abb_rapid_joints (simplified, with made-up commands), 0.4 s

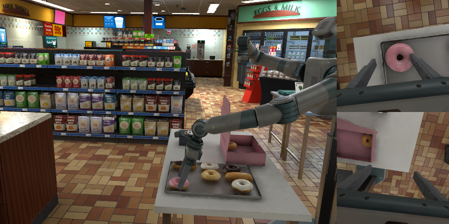R joints 108 65 -79 123 -68 108 -117, 447 -344 414, 0 0 -100, 0 -100 0, 128. L joints 74 36 -90 46 84 -57 12, 832 436 50, 31 0 -95, -1 -100 0, 103. Torso joints 777. Base. Camera 830 1578 630, 5 -97 -23, -100 -6 2
T_ROB_R: MoveAbsJ [107.6,64.6,-79.2,123.5,-68.3,107.6,-117.0], v10, fine, tool0;
T_ROB_R: g_MoveTo 128.0;
T_ROB_L: MoveAbsJ [74.3,35.5,-90.3,45.6,83.5,-56.5,11.6], v10, fine, tool0;
T_ROB_L: g_MoveTo 103.5;
Set_torso [776.5];
Set_base [0.0,0.0,0.0];

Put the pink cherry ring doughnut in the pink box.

T_ROB_L: MoveAbsJ [73.1,34.4,-90.0,44.1,83.3,-55.6,11.4], v40, fine, tool0;
T_ROB_L: g_MoveTo 114.5;
Set_base [0.1,0.0,0.0];
